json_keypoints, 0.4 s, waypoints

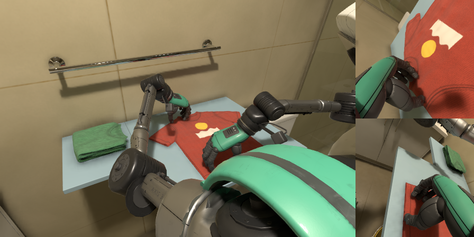R 336 29 23, 1 1 -100, 35 94 1, 40, tips 15 19 125, 21 74 125, 4 74 125, -12 75 122, -28 77 109. L 630 29 24, 26 -3 -97, 1 100 -3, 40, tips 15 -19 125, 21 -74 125, 4 -74 126, -12 -75 122, -27 -77 109. Base. Camera 7 336 467, 76 -37 -54, -44 -90 0
{"right": {"points": [334.4, 27.6, 142.7, 325.5, 0.7, 22.3, 346.3, 57.0, 23.1], "thumb": [15.2, 19.1, 124.8], "index": [20.8, 73.8, 125.4], "middle": [4.2, 74.3, 125.2], "ring": [-12.2, 75.2, 121.7], "little": [-27.6, 77.4, 109.2]}, "left": {"points": [598.7, 32.9, 139.8, 630.1, 59.1, 23.1, 629.6, -0.9, 24.9], "thumb": [14.8, -19.1, 124.7], "index": [20.8, -74.3, 125.4], "middle": [4.3, -74.2, 125.8], "ring": [-12.2, -75.4, 121.6], "little": [-27.4, -76.9, 109.1]}, "base": [0.0, 0.0, 0.000]}

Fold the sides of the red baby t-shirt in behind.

{"right": {"points": [334.4, 27.6, 136.3, 325.6, 0.6, 15.9, 346.5, 57.2, 16.8], "thumb": [15.3, 18.6, 124.7], "index": [20.8, 74.0, 125.4], "middle": [4.2, 74.5, 125.3], "ring": [-12.2, 75.0, 121.7], "little": [-27.6, 77.3, 109.2]}, "left": {"points": [599.8, 32.6, 133.4, 631.4, 58.9, 16.7, 630.8, -1.3, 18.5], "thumb": [14.9, -18.9, 124.7], "index": [20.8, -74.4, 125.4], "middle": [4.3, -73.5, 125.1], "ring": [-12.3, -76.0, 121.5], "little": [-27.3, -77.4, 109.0]}, "base": [0.1, 0.2, 0.000]}
